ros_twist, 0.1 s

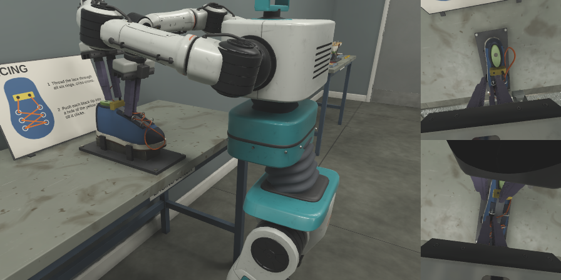R 471 102 1013, 22 0 -98, -3 -100 0, 7. L 536 106 1056, -17 1 -98, -3 -100 0, 28. Base. Camera -227 812 1301, 46 -81 -37, -86 -50 1

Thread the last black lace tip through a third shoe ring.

right_twist: {linear: {x: 0.001, y: 0.001, z: -0.011}, angular: {x: 0.06, y: -0.58, z: 0.01}}
right_gripper: {position: 0.000}
left_twist: {linear: {x: -0.040, y: -0.002, z: -0.023}, angular: {x: -0.04, y: -0.47, z: 0.00}}
left_gripper: {position: 0.013}
cmd_vel: {linear: {x: 0.000, y: 0.000}, angular: {z: 0.00}}
